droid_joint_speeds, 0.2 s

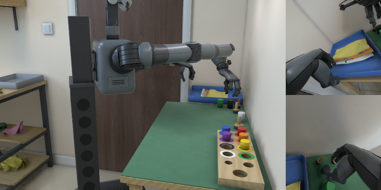R joints 91 17 -80 35 -118 101 -70, 684 -75 850, 0 0 -100, 21 -98 0, 45, tips 17 16 124, 26 78 125, 6 78 124, -13 40 67. L joints 17 58 -20 128 32 -74 46, 571 244 876, 17 -1 -99, -99 4 -17, 37, tips 17 -20 124, 26 -73 125, 6 -73 125, -15 -73 121. Torso joints 529. Base. Camera -157 -1297 1220, 26 93 -26, 96 -27 -1

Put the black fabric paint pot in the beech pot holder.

[-0.06, -0.02, -0.02, -0.02, -0.01, -0.06, 0.02, 0.53, 0.000, 0.000, 0.000, 0.000, 0.000, 0.000, 0.000, 0.000, 0.000, 0.000, 0.000, 0.000, 0.00, 0.00, 0.00, 0.00, 0.00, 0.00, 0.00, 0.62, 0.000, 0.000, 0.000, 0.000, 0.000, 0.000, 0.000, 0.000, 0.000, 0.000, 0.000, 0.000, 0.000, 0.000, 0.000, 0.00]
